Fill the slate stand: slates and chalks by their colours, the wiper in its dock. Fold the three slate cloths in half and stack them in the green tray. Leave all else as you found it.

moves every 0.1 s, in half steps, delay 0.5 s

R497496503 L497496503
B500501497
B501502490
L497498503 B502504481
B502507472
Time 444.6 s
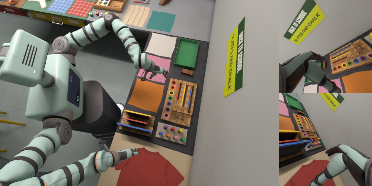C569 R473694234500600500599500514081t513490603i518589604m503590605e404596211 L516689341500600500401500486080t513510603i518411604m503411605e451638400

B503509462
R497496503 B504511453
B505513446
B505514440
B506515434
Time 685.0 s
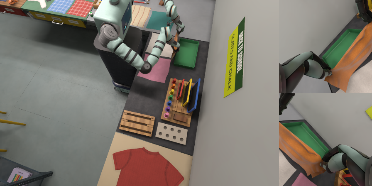C569 R556731423500600500596500471000t515537602i517550605m504545605e496702366 L570732470500600500404500528000t514467605i518458605m503462603e533694550

hold
hold
hold
hold
hold
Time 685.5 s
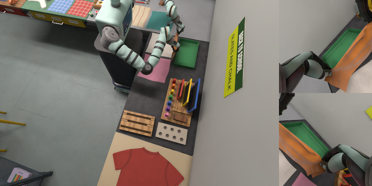C569 R556731423500600500596500471000t515537602i517550605m504545605e497703366 L570731470500600500404500528000t514467605i518458605m503462603e534695550

hold
R505502496 L506502495
R515506493500498500500 L516508494
R522510492 L522510492
R526512491 L526512491497498500500
R528512492 L526512491
R528510492500500497500 L526510491500500500500
R526510491 L528508492
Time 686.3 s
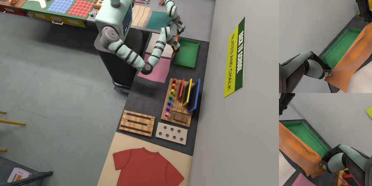C569 R558733423500600500596500472000t516537602i517550605m504545605e497704366 L571733469500600501404500528000t514467605i518458605m503462603e534696549

R526510491 L528508492
R526510491 L528510489
R526512491 L526512491
R526514491 L525514492i496527483
R525516492 L525516492
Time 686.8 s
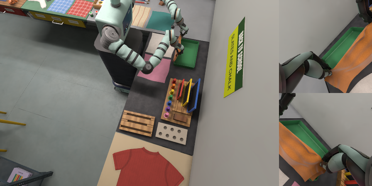C569 R566737420500600500596500472000t516537602i517550605m504545605e498704368 L580736467499600500404499528000t514467605i518459605m503462603e536698545

R522518492 L522518492
R520520493 L520520493
R520520493 L520520493
R518520493 L519522492
R516522494 L518522493
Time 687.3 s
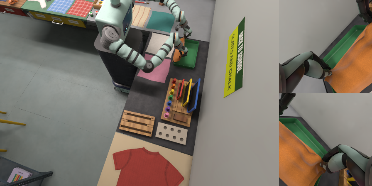C569 R574741418500600500596500472000t516537602i517550605m504545605e500703370 L588741464499600500404499528000t514467605i518459605m503462603e537700540

R516524494 L516522494
R516524494 L516522494
R516522494 L516522494
R516520494 L516520494
R516518494 L516518494
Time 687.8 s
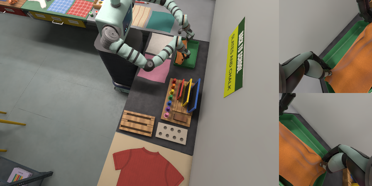C569 R580748416500600500596500472000t516537602i517550605m504545605e501704373 L594748462499600500404499528000t514467605i518459605m503462603e537703536

R515514493 L513516494
R515514493 L515514495
R515514495 L515514495
R515512495 L515514495
R513512494 L513512494
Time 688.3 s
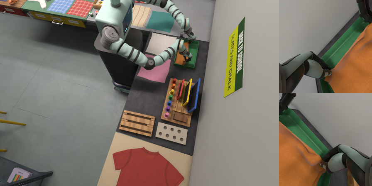C569 R586755415500600500596500472000t516537602i517550605m504545605e502705378 L599755461499600500404499528000t514467605i518459605m503462603e537705531

R510510497 L510510494
R503504497 L506504498
R499498498
hold
hold
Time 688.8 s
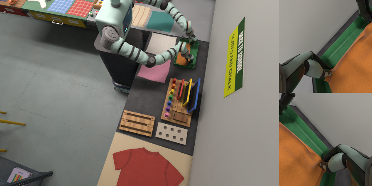C569 R591760413500600500596500472000t516537602i517550605m504545605e504704382 L604760460499600500404499528000t514467605i518459605m503462603e538706526

hold
L497496500
Rt502527484i499478490m500488493
Rt500512494i500488495m499496497
Rt498494501i500500499m499506499
Rt497487502i500504500m500509500
Rt497486503i500506501m500509500
Rt498489502i500505501m500506500
Rt499496500m500502500
hold
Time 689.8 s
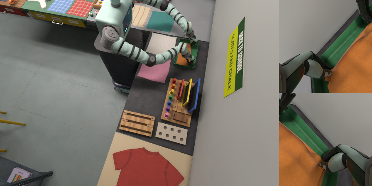C569 R592760413500600500596500472000t515536602i518550605m503546605e504704383 L605761459499600500404500528000t514467605i518459605m503462603e538706525

Rt500501500m500499500
hold
Ri500499500
hold
hold
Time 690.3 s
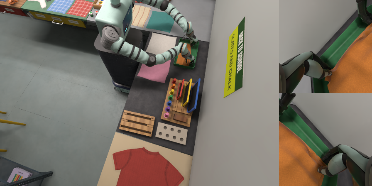C569 R592760413500600500596500472019t512524605i518555605m503555605e504704383 L605761459499600500404500528000t514467605i518459605m503462603e538706525

R496490501
R496484501
R493482501
R488482502
R483488504
R477494507500500503500
R474498506e497502490
R474498506500500500500
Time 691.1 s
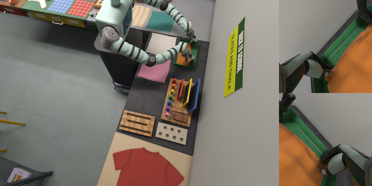C569 R591758414501600500596500472018t512524605i518554605m503555605e504704382 L605761459499600500404500528000t514467605i518459605m503462603e538706525

R477498507
R481498506
R487498503
hold
R497498500
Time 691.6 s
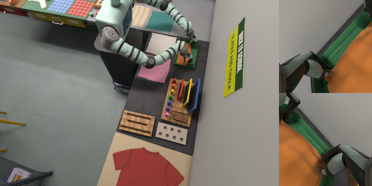C569 R586757415500600500596500472018t512524605i518554605m503555605e502705378 L605761459499600500404500528000t514467605i518459605m503462603e538706525

hold
hold
R497502500
R496510501
R494512502
R494512502
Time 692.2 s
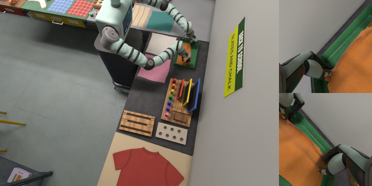C569 R583758416500600500596500472018t512524605i518554605m503555605e501707377 L605761459499600500404500528000t514467605i518459605m503462603e538706525

R494510502
R496508501
R497506500
R497504500
hold
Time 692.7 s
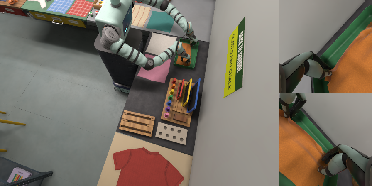C569 R583761417500600500596500472018t512524605i518554605m503555605e500708378 L605761459499600500404500528000t514467605i518459605m503462603e538706525

hold
hold
R497498500
R497500500502502499500
R500500500
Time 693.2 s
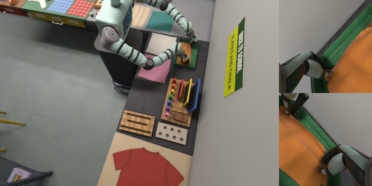C569 R583763417500600500596500472018t512524605i518554605m503555605e500709379 L605761459499600500404500528000t514467605i518459605m503462603e538706525

R502500499500498500500
R503500497499496498500
R505500496499496498500
R506500495500496500500
R505500493
R503500495500498500500t501500499
R505500496500496500500i500501500
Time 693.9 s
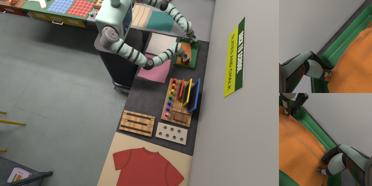C569 R583763417500600500596500473018t512524605i518554605m503554605e500709379 L605760459499600500404500528000t514467605i518459605m503462603e538706525

hold
Rt501501500m500501501
Rt500502500i500499500m500500501
Rt500507499i500496499m500498500
Rt501512497i500492498m500497499
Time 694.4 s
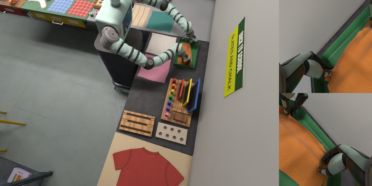C569 R585763416500600500597500476018t513523604i518554605m503554605e501708379 L605761459499600500404500528000t514467605i518459605m503462603e538706525

R494498500500502500500t501509498i500494499
R488498502500504500500t500504499i500497499
R487498503499504498500t499498501i500501501
R488496505500504500500t499496502i500502501m500500501
R488496505500506500500
R488498505500506500500t500497501
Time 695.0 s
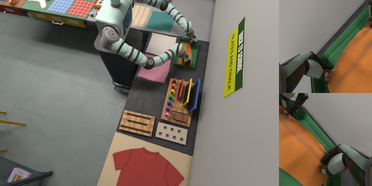C569 R585763416500600500597500476007t513531602i518549604m503552604e501708379 L605761459499600500404500528000t514467605i518459605m503462603e538706525

R488498502500504500500m500499500
R488498502500504500500
R488498505500504500500
R488496505500504500500
R491494502500504500500t500498501
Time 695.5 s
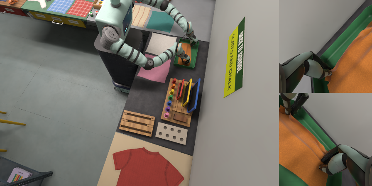C569 R583763417501600500596499472008t513530604i518549604m503551605e500709379 L605761459499600500404500528000t514467605i518459605m503462603e538706525

R493490501
R494484500500502500500
R497482500t500496500i500506501m500504501
R498482501e507488499
R497484500
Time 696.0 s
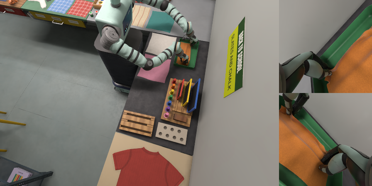C569 R580763418500600500595499468008t513529604i518549605m503550605e499711379 L605761459499600500404500528000t514467605i518459605m503462603e538706525

R497488500m500502500
hold
hold
hold
R497502497500498500500
